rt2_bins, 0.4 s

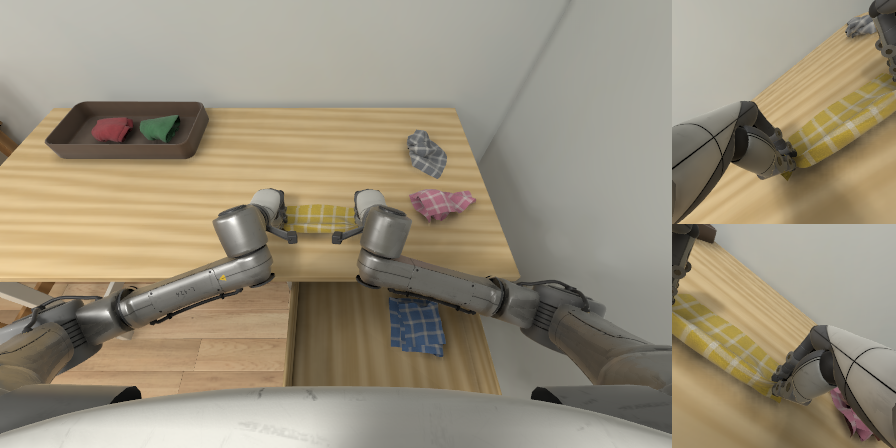R 541 -63 857, 19 1 -98, 98 5 19, 0, tips 16 39 135, 25 53 135, 7 57 136, -11 52 131. L 541 143 859, 19 -2 -98, -98 6 -19, 0, tips 17 -40 136, 26 -52 135, 6 -54 135, -12 -51 131. Base. Head 0 56. Camera 126 0 1459, 56 0 -83, 0 -100 0

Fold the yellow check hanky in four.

0 116 128 123 128 137 128 255 128 128 128 128 128 128 128 128 128 128 128 128 116 128 123 130 136 128 255 128 128 128 128 128 128 128 128 128 128 128 128 128 128 128 128 128
